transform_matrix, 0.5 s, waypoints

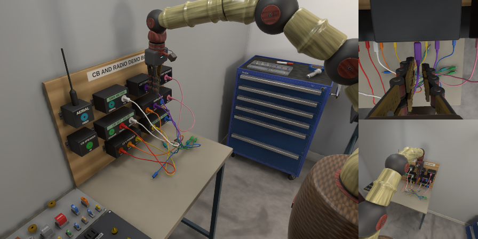R 838 82 331, 10 1 -99, 11 -99 1, 13. Camera 159 736 743, 55 -66 -52, -77 -64 1
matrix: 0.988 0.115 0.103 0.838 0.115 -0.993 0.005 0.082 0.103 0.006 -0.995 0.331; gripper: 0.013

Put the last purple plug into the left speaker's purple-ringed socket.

matrix: 0.988 0.114 0.104 0.838 0.114 -0.993 0.007 0.083 0.104 0.005 -0.995 0.330; gripper: 0.000
